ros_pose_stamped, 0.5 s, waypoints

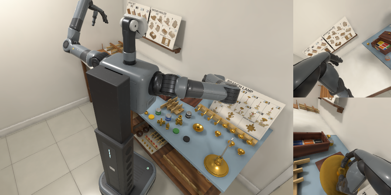R 606 -298 168, -12 21 -97, 94 35 -4, 9, tips 18 28 108, 25 63 109, 6 45 64, -14 43 56. L 399 549 586, 1 0 -100, -98 20 -1, 96, tips 17 13 122, 29 -106 123, 6 -107 125, -18 -107 121. Base. Camera -556 -464 966, 67 39 -63, 54 -84 5
right_pose: {position: {x: 0.6062, y: -0.2978, z: 0.1676}, orientation: {x: -0.568, y: -0.814, z: -0.050, w: 0.112}}
right_gripper: {position: 0.0094}
right_thumb: {thumb_x: 0.0175, thumb_y: 0.0279, thumb_z: 0.1079}
right_index: {index_x: 0.0254, index_y: 0.0626, index_z: 0.1094}
right_middle: {middle_x: 0.0056, middle_y: 0.0450, middle_z: 0.0635}
right_ring: {ring_x: -0.0136, ring_y: 0.0430, ring_z: 0.0563}
left_pose: {position: {x: 0.3992, y: 0.5494, z: 0.5856}, orientation: {x: -0.633, y: 0.774, z: -0.003, w: 0.001}}
left_gripper: {position: 0.0960}
left_thumb: {thumb_x: 0.0169, thumb_y: 0.0127, thumb_z: 0.1219}
left_index: {index_x: 0.0291, index_y: -0.1060, index_z: 0.1235}
left_middle: {middle_x: 0.0056, middle_y: -0.1069, middle_z: 0.1246}
left_ring: {ring_x: -0.0180, ring_y: -0.1070, ring_z: 0.1210}
base: {forward: 0.0000, left: 0.0000, turn_left: 0.000}

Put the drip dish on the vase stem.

right_pose: {position: {x: 0.4871, y: -0.3351, z: 0.2529}, orientation: {x: -0.332, y: -0.935, z: -0.019, w: 0.121}}
right_gripper: {position: 0.0000}
right_thumb: {thumb_x: 0.0227, thumb_y: 0.0465, thumb_z: 0.0989}
right_index: {index_x: 0.0244, index_y: 0.0435, index_z: 0.0973}
right_ring: {ring_x: -0.0135, ring_y: 0.0431, ring_z: 0.0562}
left_pose: {position: {x: 0.3991, y: 0.5482, z: 0.5861}, orientation: {x: -0.633, y: 0.774, z: -0.003, w: 0.002}}
base: {forward: 0.0001, left: 0.0000, turn_left: 0.000}
